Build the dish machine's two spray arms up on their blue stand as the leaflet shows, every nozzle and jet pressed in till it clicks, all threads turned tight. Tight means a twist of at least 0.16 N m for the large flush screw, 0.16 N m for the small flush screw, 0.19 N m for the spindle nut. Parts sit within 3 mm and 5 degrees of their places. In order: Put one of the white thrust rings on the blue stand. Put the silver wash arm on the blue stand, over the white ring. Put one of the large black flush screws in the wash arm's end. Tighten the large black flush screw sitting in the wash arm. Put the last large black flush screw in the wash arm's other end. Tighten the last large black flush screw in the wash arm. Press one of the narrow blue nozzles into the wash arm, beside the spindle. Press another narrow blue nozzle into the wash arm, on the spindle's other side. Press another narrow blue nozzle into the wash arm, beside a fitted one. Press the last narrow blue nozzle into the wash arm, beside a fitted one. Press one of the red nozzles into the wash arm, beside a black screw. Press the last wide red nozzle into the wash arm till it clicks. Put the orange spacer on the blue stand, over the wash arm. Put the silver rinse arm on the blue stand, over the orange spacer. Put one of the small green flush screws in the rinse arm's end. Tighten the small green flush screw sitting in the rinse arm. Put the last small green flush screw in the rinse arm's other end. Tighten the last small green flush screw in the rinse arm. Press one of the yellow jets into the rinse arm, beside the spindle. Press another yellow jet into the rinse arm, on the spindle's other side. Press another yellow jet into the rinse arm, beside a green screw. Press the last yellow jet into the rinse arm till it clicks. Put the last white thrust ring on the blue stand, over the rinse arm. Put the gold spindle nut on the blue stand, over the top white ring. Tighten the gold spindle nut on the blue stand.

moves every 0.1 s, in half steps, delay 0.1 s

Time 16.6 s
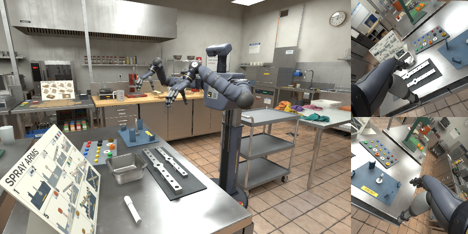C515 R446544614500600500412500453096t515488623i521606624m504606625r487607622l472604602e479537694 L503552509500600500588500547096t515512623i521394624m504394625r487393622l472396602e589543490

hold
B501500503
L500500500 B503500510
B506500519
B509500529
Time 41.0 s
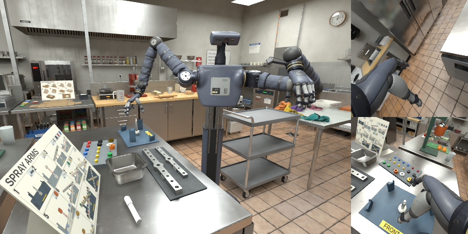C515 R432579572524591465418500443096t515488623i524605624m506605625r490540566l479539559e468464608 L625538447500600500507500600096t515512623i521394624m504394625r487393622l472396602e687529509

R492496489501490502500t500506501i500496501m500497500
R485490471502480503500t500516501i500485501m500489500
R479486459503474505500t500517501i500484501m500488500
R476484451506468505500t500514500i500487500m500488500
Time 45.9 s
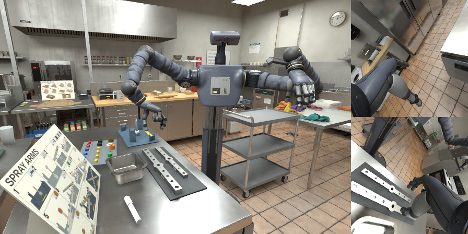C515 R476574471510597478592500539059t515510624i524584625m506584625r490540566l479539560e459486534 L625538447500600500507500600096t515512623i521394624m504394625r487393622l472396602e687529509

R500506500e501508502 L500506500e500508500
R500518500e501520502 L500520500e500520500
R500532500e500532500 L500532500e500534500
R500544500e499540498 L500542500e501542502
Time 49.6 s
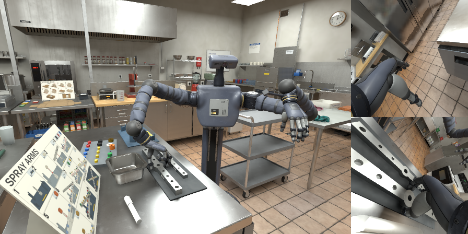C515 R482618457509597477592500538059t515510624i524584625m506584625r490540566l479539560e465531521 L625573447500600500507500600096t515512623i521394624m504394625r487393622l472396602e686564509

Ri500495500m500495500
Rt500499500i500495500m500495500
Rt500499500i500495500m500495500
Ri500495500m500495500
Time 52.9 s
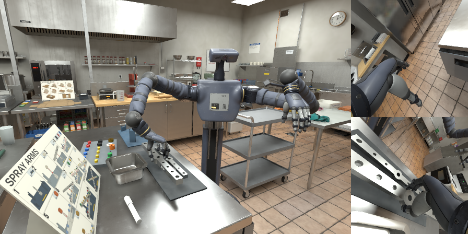C515 R482604457509597478592500538038t515516624i524569625m505569625r490542556l478542551e465517522 L625559447500600500507500600096t515512623i521394624m504394625r487393622l472396602e686550509

R500456500e500458500 L501460502e500460500
R501454502e500458500 L501458502e500458500
R501456502e500460500 L501460502e500460500
R501456502e500460500 L501460502e500462500
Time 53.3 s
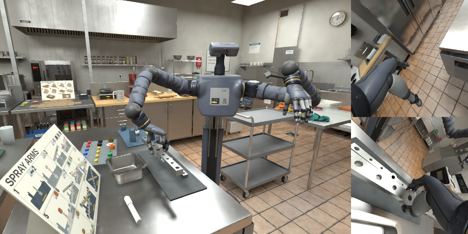C515 R482594457509597478592500538038t515516624i524569625m505569625r490542556l478542551e465509522 L625549447500600500507500600096t515512623i521394624m504394625r487393622l472396602e686541509

R501456502e500460500 L501460502e500462500
R501458502e500460500 L501462502e500462500
R501460502e500462500 L501464502e501462502
R501460502e500462500 L501464502e500464500
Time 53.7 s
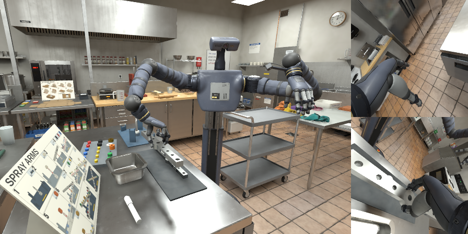C515 R482586457509597478592500538038t515516624i524569625m505569625r490542556l478542551e465500522 L625541447500600500507500600096t515512623i521394624m504394625r487393622l472396602e686533509

R501458502e500460500 L501462502e500464500
R501454502t501536489r500501500e500458500 L501460502e500460500
R501458502e500460500 L501462502e500462500
R501458502e498460501 L501460502e500462500
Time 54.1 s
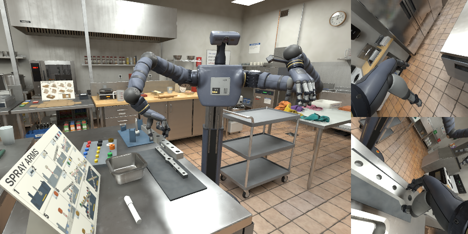C515 R482578457509597478592500538038t515516624i524569625m505569625r490543556l478542551e465492522 L625533447500600500507500600096t515512623i521394624m504394625r487393622l472396602e686525509

R501456502e498458501 L500458503e500458500
R501454502e500456500 L501456502e500458500
R500454503e500456500 L501458502e500458500
R501454502e500458500 L501460502e501458502
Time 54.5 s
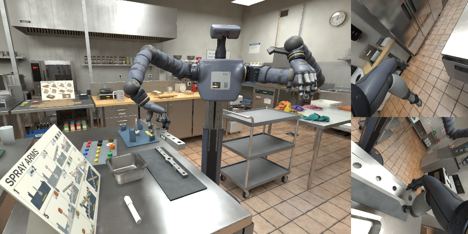C515 R482569457509597478592500538038t513516624i524569625m505569625r490543556l478542551e465483522 L625523447500600500507500600096t515512623i521394624m504394625r487393622l472396602e686516509

R501462502e500462500 L502466503e502462503
R501472502e500470497 L502474503e502470503
R501482502e500482497 L501486502e501482504
hold
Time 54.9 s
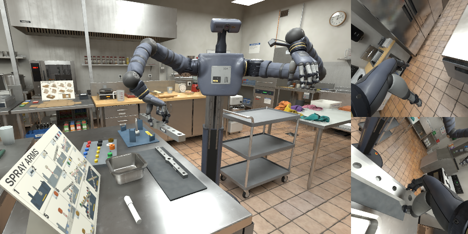C515 R482563457509597478592500538038t513516624i524569625m505569625r490543556l478542551e465476521 L625518447500600500507500600096t515512623i521394624m504394625r487393622l472396602e687509509

Rt504536489m500481492
hold
hold
hold
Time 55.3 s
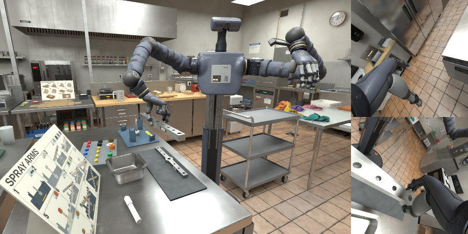C515 R482563457509597478592500538038t514516624i524569625m505569625r490543556l478542551e465476521 L625518447500600500507500600096t515512623i521394624m504394625r487393622l472396602e687509509

R489494515500508500500
R478494528500520500500
R467494540500528500500
R460494547500532500500
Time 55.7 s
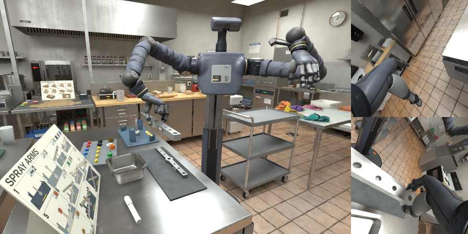C515 R479563460507597477596500529038t514516624i524569625m505569625r490543556l478542551e460474528 L625518447500600500507500600096t515512623i521394624m504394625r487393622l472396602e687509509

R454494549500536500500
R452496546498538501500
R448496541500536500500
R446496538500536500500
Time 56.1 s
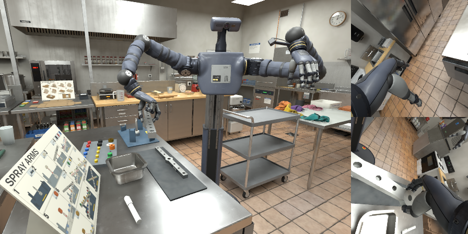C515 R467563470500597476600500502038t514516624i524569625m505569625r490543556l478542551e452470542 L625518447500600500507500600096t515512623i521394624m504394625r487393622l472396602e687509509

R443496537500536500500
R444496539500536500500 L501498502
R445494541500538500500
R447494542500538500500
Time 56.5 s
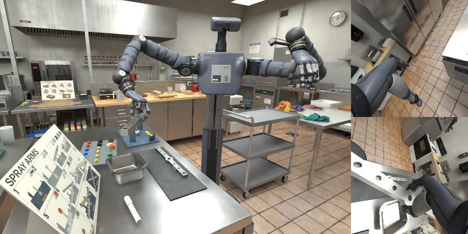C515 R454563477494597476597499474038t514516624i524569625m505569625r490543556l478542551e447469555 L625518447500600500507500600096t515512623i521394624m504394625r487393622l472396602e687509509

R448494544500536500500
R449496546501536502500
R452496546501536502500
R452494546501538502500
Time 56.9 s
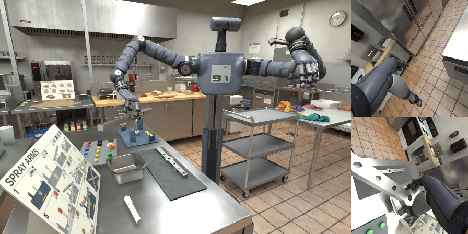C515 R442563487488597479586500448038t514516624i524569625m505569625r490543556l478542551e445467567 L625518447500600500507500600096t515512623i521394624m504394625r487393622l472396602e687509509

R454494549500538500500t504536489i497481494
R456496553500536500500
R456496553501536502500
R457494554501536502500
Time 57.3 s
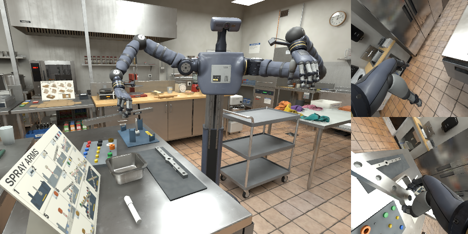C515 R431563497483597483568499426038t515516624i524569625m505569625r490543556l478542551e446464576 L625518447500600500507500600096t515512623i521394624m504394625r487393622l472396602e687509509

R463494555500536500500
R470496558500538500500
R478496562501538502500
R485496566501536502500
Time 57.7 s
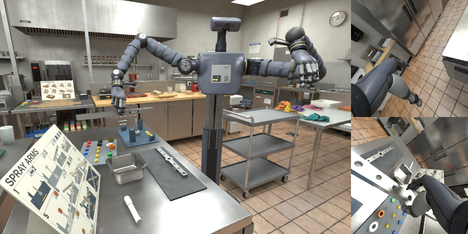C515 R422563509479597489544499410038t515516624i524569625m505569625r490543556l478542551e448461586 L625518447500600500507500600096t515512623i521394624m504394625r487393622l472396602e687509509

R494496568500536500500
R501494568500536500500
R504494568503536500500
R506496569503538500500
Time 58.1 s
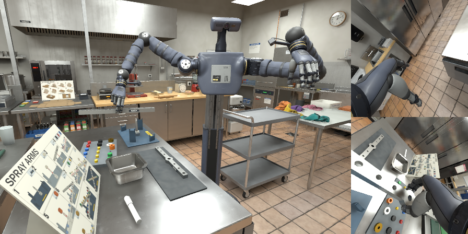C515 R420563526476597496514499401038t515516624i524569625m505569625r490543556l478542551e452457597 L625518447500600500507500600096t515512623i521394624m504394625r487393622l472396602e687509509

R511498568500538500500
R514500568500536500500
R514504568500536500500
R515512567502536499500
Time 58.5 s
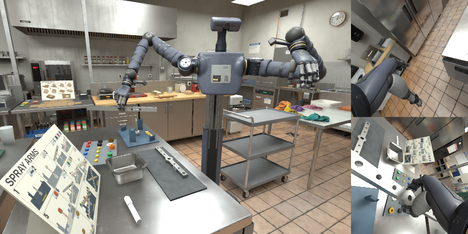C515 R421564541476597503485499401038t515516624i524569625m505569625r490543556l478542551e458458612 L625518447500600500507500600096t515512623i521394624m504394625r487393622l472396602e687509509

R520520567502536499500
R523526567501538502500
R527530564501538502500
R529532563502536499500
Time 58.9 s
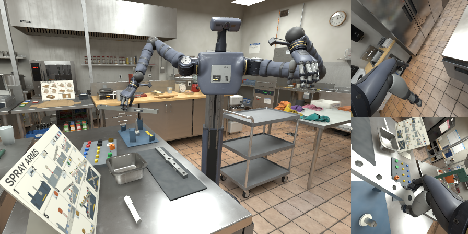C515 R425569555477597509461499408038t515516624i524569625m505569625r490543556l478542551e463466628 L625518447500600500507500600096t515512623i521394624m504394625r487393622l472396602e687509509

R531534561502536499500
R530534557500536500500
R529530548500530500500
R525524539502522499500e517526520
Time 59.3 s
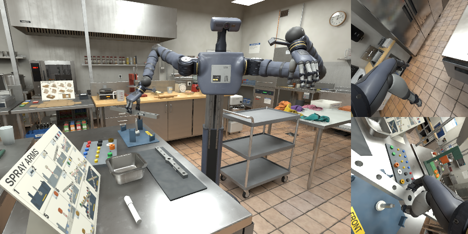C515 R431578569481597514436499423038t516516624i524569625m505569625r490543556l478542551e469477639 L625518447500600500507500600096t515512623i521394624m504394625r487393622l472396602e687509509

R515512521502512499500e506510505
Re500496500
hold
R500496500
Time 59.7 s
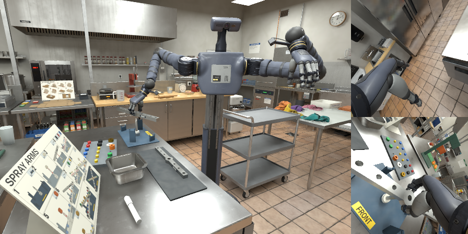C515 R433580572483597516432500427038t516516624i524569625m505569625r490543556l478542551e470479640 L625517447500600500507500600096t515512623i521394624m504394625r487393622l472396602e687509509

R500498500t501537489m501482493
R501504494499502498500
R500512490499502496500
R500518490
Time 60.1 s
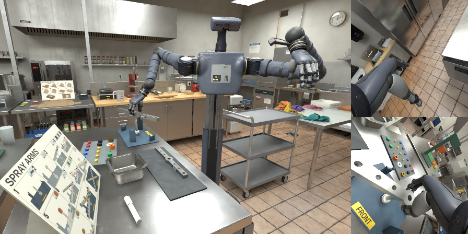C515 R433582571484597516431500428038t514516624i524569625m507569626r490543556l478542551e468480639 L625518447500600500507500600096t515512623i521394624m504394625r487393622l472396602e687509509

R500522493
R501522494499500498500
R502520499
R503520500t504536489e489514495
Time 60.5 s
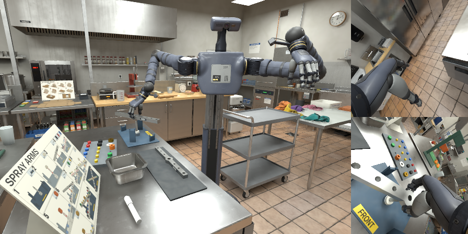C515 R433588570486598516431501428038t514516624i524569625m508569626r490543556l478542551e465485639 L625518447500600500507500600096t515512623i521394624m504394625r487393622l472396602e687509509

R503522500e485512489
R502526499e481516484
R500534500e484524491
R500540500e487534495
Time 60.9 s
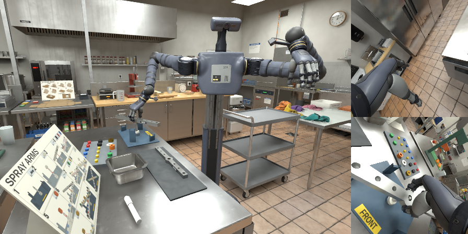C515 R433594570485598516431501427038t514516624i524569625m508569626r490543556l478542551e462489637 L625518447500600500507500600096t515512623i521394624m504394625r487393622l472396602e687509509

R502542499t505537489e487538495
R502538499
R500530500
R502516499
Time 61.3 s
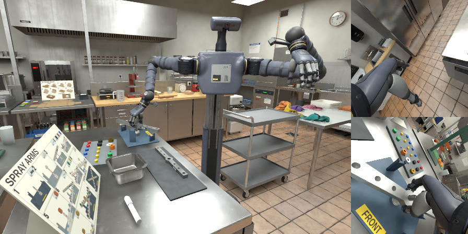C515 R433603570485598516431501428038t515516624i524569625m508569626r490543556l478542551e460497635 L625517447500600500507500600096t515512623i521394624m504394625r487393622l472396602e687509509

hold
hold
hold
R503498500
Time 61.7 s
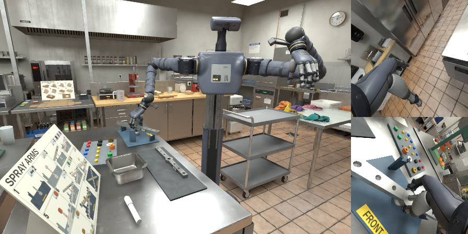C515 R433605570485598516431501428038t516516624i524569625m508569626r490543556l478542551e459498635 L625518447500600500507500600096t515512623i521394624m504394625r487393622l472396602e687509509

R503502500
R500506500
R500508500
R502508499
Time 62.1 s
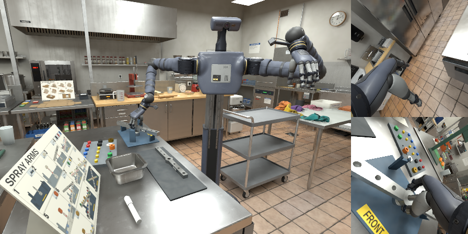C515 R433606570486598516431501428038t516516624i524569625m507569626r490543556l478542551e459500635 L625518447500600500507500600096t515512623i521394624m504394625r487393622l472396602e687509509

R503508498
R503506498
R502506499
R502508499
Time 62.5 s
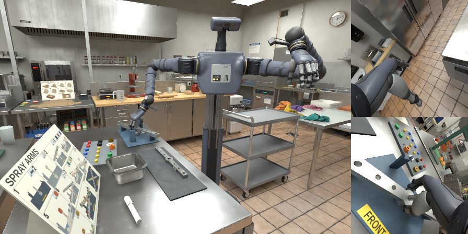C515 R433609570486598515431501428038t516516624i524569625m507569626r490543556l478542551e459502635 L625517447500600500507500600096t515512623i521394624m504394625r487393622l472396602e687509509

R503510498
R502496499
hold
hold
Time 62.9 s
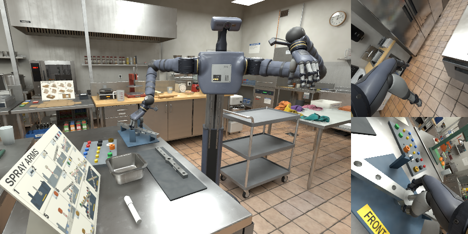C515 R433609570486598515431501428038t516516624i524569625m507569626r490543556l478542551e459501635 L625518447500600500507500600096t515512623i521394624m504394625r487393622l472396602e687509509

hold
hold
hold
Rt502536490i497482495m498483493
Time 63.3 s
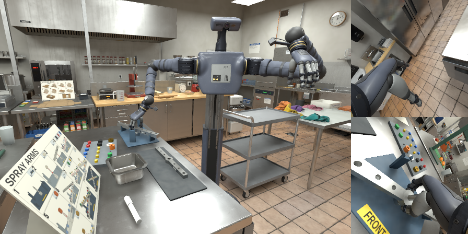C515 R433609570486598515431501428038t516516624i524569625m507569626r490543556l478542551e459502635 L625517447500600500507500600096t515512623i521394624m504394625r487393622l472396602e687509509

R503500498t501518497i498491498m499492497
Rt500499500i500501500m501500500
Rt500498500i500502500m501502500
Rt500497500i500503500m501503500
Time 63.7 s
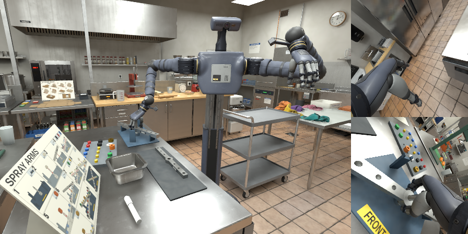C515 R433609570486598515431501428043t516513625i524571625m507571626r490543556l478542551e459502635 L625517447500600500507500600096t515512623i521394624m504394625r487393622l472396602e687509509

Rt500497500i500503500m500503500
Rt500494500i500509500m500510500r500498502l500499502
Ri500512500m499513500r500497505l500499503
Rt499498500m499510500r500498509l501498506
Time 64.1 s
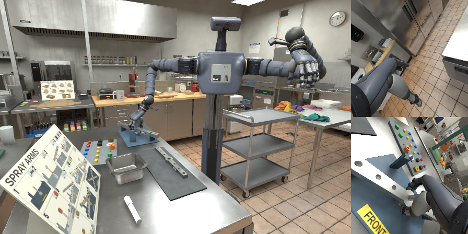C515 R433609570486598515431501428058t516508625i524581626m507582626r489541559l478541553e459502635 L625517447500600500507500600096t515512623i521394624m504394625r487393622l472396602e687509509

Rr501499509l501499504
Rt499502500r501500508
R502484499r501500507l500500502
R502460499
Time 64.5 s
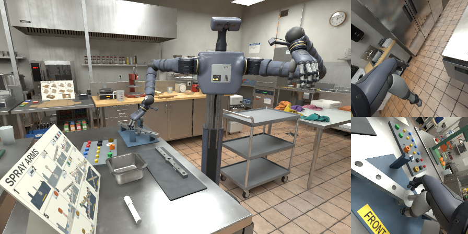C515 R433607570486598515431501428060t515509625i524584625m506584626r490540568l478540557e459500635 L625517447500600500507500600096t515512623i521394624m504394625r487393622l472396602e687509509

R502434499
R501414502r500500498l501499502
R494408495500502500500r499500496
R481414484499506498500
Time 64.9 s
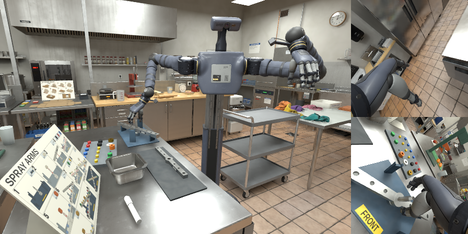C515 R432588569486598515430501428059t515510625i524584625m506584626r490540568l479539559e462485636 L625518447500600500507500600096t515512623i521394624m504394625r487393622l472396602e687509509

R460444464496510498500
R438480443494516495500r500500499
R425506431491518494500
R421520428492518496500
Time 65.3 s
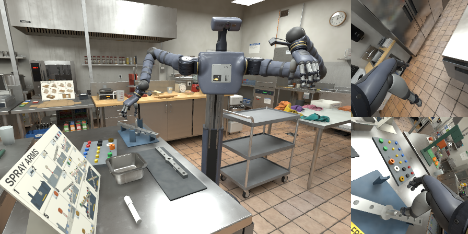C515 R419584556492599512422501437059t515510625i524584625m506584626r490540567l479539559e455481626 L625518447500600500507500600096t515512623i521394624m504394625r487393622l472396602e687509509

R426530432492518496500
R431536436492518496500
R434542437492518499500
R435548438492518499500
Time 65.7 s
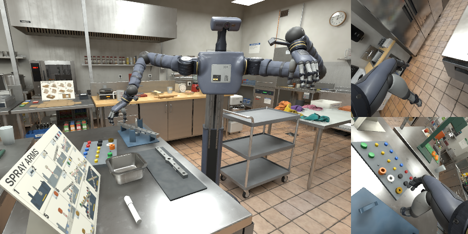C515 R406592543496600508415501447059t515510625i524584625m506584626r490540567l479539559e444490611 L625518447500600500507500600096t515512623i521394624m504394625r487393622l472396602e687509509

R434552441492518499500
R435552443492516499500
R443546447493514497500
R453536457494512499500
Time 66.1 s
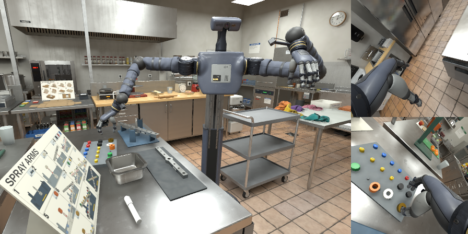C515 R392604527500600502409501458059t515510625i524584625m506584626r490540567l479539559e438499593 L625518447500600500507500600096t515512623i521394624m504394625r487393622l472396602e687509509

R470522475496508501500
R489508491
hold
hold
